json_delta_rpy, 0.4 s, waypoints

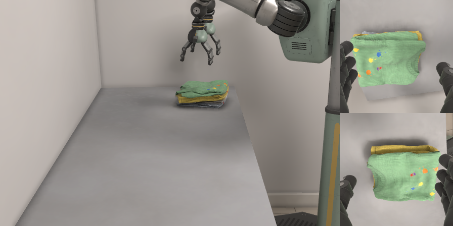R 646 -210 244, 5 2 -100, -95 -31 -5, 118, tips 0 -69 145, 23 66 147, 0 66 147, -23 66 147. L 576 6 248, 6 0 -100, 95 31 6, 118, tips 0 69 145, 23 -67 147, 0 -67 146, -23 -67 147. Base. Camera -515 1925 763, 52 -79 -33, -84 -54 -3

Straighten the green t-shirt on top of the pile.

{"right": {"position": {"x": -4.7, "y": -14.9, "z": 18.0}, "rotation": {"roll": -0.1, "pitch": 0.1, "yaw": 0.1}, "grip": 1.00, "thumb": {"thumb_x": 0.0, "thumb_y": -6.6, "thumb_z": -0.1}, "index": {"index_x": 0.0, "index_y": 7.8, "index_z": 0.0}, "middle": {"middle_x": 0.0, "middle_y": 7.8, "middle_z": -0.1}, "ring": {"ring_x": 0.0, "ring_y": 7.5, "ring_z": 0.0}}, "left": {"position": {"x": -14.3, "y": 7.5, "z": 18.0}, "rotation": {"roll": 1.0, "pitch": -0.3, "yaw": 0.3}, "grip": 1.00, "thumb": {"thumb_x": 0.0, "thumb_y": 6.6, "thumb_z": -0.1}, "index": {"index_x": 0.0, "index_y": -7.4, "index_z": 0.0}, "middle": {"middle_x": 0.0, "middle_y": -6.0, "middle_z": 0.0}, "ring": {"ring_x": 0.0, "ring_y": -6.0, "ring_z": 0.0}}, "base": {"forward": 0.0, "left": -0.2, "turn_left": 0.0}}
